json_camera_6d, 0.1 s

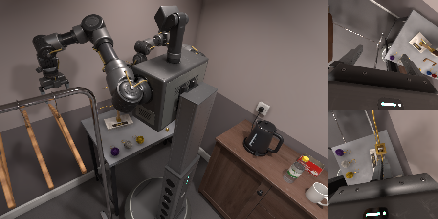R -282 -180 1315, -62 65 44, -42 -75 51, 4. L -575 -70 1034, -10 79 60, 63 -42 66, 110. Base. Camera 1038, 10 -79 -60
{"right": {"position": [-0.282, -0.180, 1.315], "rotation": [-0.661, -0.127, -0.739, -0.425, -0.749, 0.509], "gripper": 0.004}, "left": {"position": [-0.575, -0.070, 1.034], "rotation": [-0.774, -0.442, 0.453, 0.625, -0.421, 0.657], "gripper": 0.110}, "base": [0.000, 0.000, 0.000]}

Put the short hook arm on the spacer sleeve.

{"right": {"position": [-0.287, -0.179, 1.322], "rotation": [-0.660, -0.128, -0.740, -0.422, -0.751, 0.507], "gripper": 0.000}, "left": {"position": [-0.575, -0.069, 1.033], "rotation": [-0.774, -0.443, 0.453, 0.625, -0.422, 0.657], "gripper": 0.110}, "base": [0.000, 0.000, 0.000]}
